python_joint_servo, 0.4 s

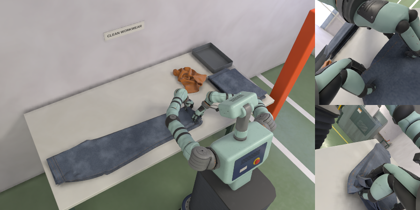R joints 56 51 -48 104 112 -68 -21, 464 -75 15, 0 14 -99, 0 99 14, 14, tips 13 27 104, 18 52 105, 3 54 105. L joints 92 16 -77 49 126 -70 -27, 575 -77 13, 0 14 -99, 0 99 14, 13, tips 13 -28 103, 18 -51 104, 4 -55 104. Torso joints 192. Base. Camera -416 841 1554, 55 -37 -75, -52 -85 3
right.servo_j([0.977, 0.885, -0.841, 1.818, 1.959, -1.193, -0.371])
right.gripper.move(0.014)
right.move_thumb(0.013, 0.027, 0.104)
right.move_index(0.018, 0.052, 0.105)
right.move_middle(0.003, 0.054, 0.105)
left.servo_j([1.608, 0.283, -1.339, 0.854, 2.191, -1.223, -0.466])
left.gripper.move(0.013)
left.move_thumb(0.013, -0.028, 0.103)
left.move_index(0.018, -0.051, 0.104)
left.move_middle(0.004, -0.055, 0.104)
torso.move(0.192)
base.move(0.000, 0.000, 0.000)

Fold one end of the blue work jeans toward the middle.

right.servo_j([0.979, 0.880, -0.844, 1.814, 1.956, -1.193, -0.370])
right.gripper.move(0.000)
right.move_thumb(0.014, 0.034, 0.102)
right.move_index(0.018, 0.047, 0.104)
right.move_middle(0.003, 0.053, 0.105)
left.servo_j([1.604, 0.291, -1.341, 0.866, 2.187, -1.220, -0.463])
left.gripper.move(0.000)
left.move_thumb(0.014, -0.041, 0.099)
left.move_index(0.017, -0.043, 0.102)
left.move_middle(0.004, -0.051, 0.103)
